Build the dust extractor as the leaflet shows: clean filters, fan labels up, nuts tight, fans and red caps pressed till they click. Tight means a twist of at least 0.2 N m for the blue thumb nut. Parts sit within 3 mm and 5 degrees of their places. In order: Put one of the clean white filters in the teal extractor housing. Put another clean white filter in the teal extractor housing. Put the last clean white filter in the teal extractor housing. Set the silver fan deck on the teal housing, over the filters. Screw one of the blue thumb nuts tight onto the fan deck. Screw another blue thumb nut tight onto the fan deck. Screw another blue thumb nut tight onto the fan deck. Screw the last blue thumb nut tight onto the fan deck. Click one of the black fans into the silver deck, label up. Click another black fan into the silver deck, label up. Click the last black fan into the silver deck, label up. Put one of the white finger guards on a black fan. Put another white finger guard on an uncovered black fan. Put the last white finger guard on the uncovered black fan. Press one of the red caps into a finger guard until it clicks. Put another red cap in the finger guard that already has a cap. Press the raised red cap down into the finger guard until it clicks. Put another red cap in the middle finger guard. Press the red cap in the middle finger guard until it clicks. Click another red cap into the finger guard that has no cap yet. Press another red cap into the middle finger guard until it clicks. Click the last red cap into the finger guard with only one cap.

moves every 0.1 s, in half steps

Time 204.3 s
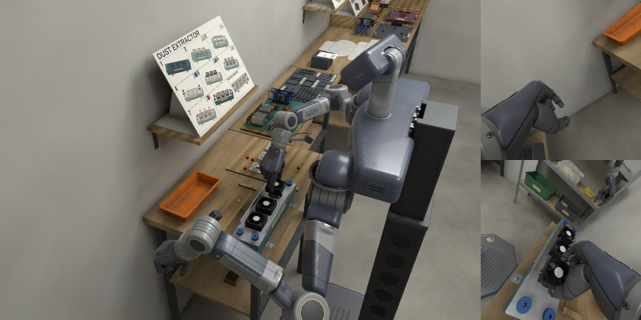C537 R528743536501600498456499410037t515509625i515578625m506545562r490543556l478542551e594695614 L452729429500600499589499455011t515471625i515435626m507456574r490460566l479461560e535717388

R503508500
R503508500
R503510500
R503510500
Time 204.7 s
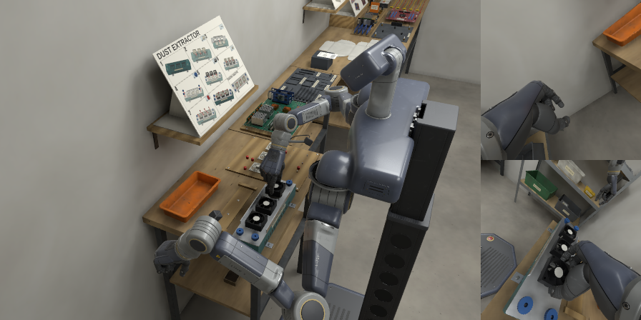C537 R528745536501600498456499410037t515509625i515579625m506545562r490543556l478542551e594697614 L452729429500600499589499455011t515471625i515435626m507456574r490460566l479461560e535717388

R503508500
R503508500
R503510500
R503510500e497498500
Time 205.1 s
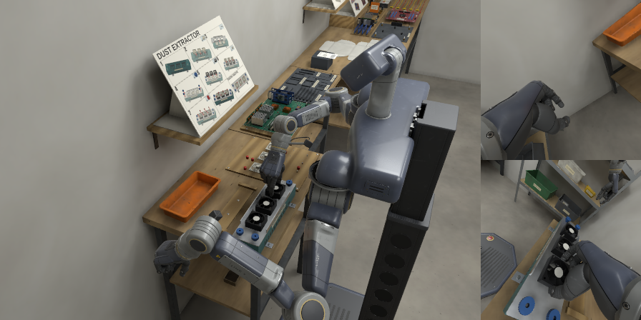C537 R528747536501600498456499410037t515509625i515579625m506545562r490543556l478542551e594698613 L452729429500600499589499455011t515471625i515435626m507456574r490460566l479461560e535717388

R503510500
R503506500
hold
hold
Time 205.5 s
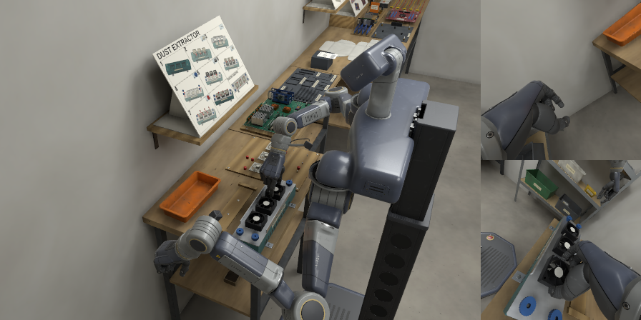C537 R528749536501600498456499410037t515510625i515579625m506545562r490543556l478542551e594698613 L452729429500600499589499455011t515471625i515435626m507456574r490460566l479461560e535717388

R503506500
R503510500
R503512500
R503516500t503523497
